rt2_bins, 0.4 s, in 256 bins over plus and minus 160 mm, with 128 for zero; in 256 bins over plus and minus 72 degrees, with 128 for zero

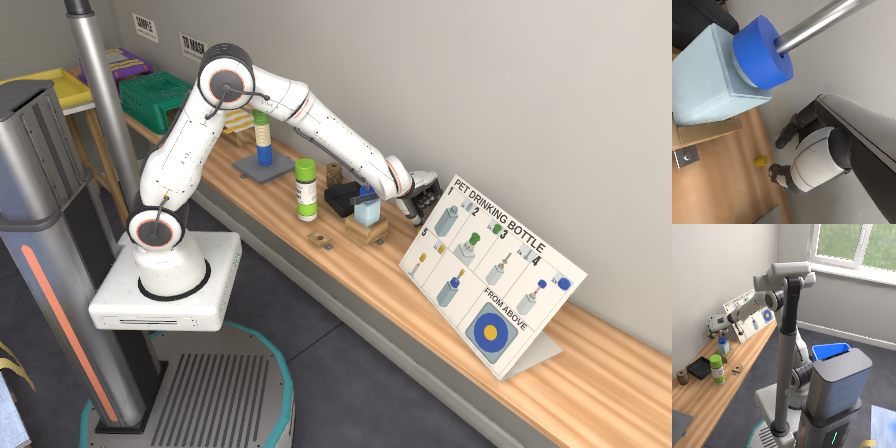R 688 243 59, 45 5 -89, 18 97 14, 13, tips 22 42 177, 30 91 178, 2 62 105, -14 57 94, -30 55 85. Base. Camera 467 -821 838, -2 80 -60, 100 2 0

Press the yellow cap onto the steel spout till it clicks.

0 130 127 103 128 128 128 229 128 128 128 128 128 128 128 128 128 128 128 128 128 128 128 128 128 128
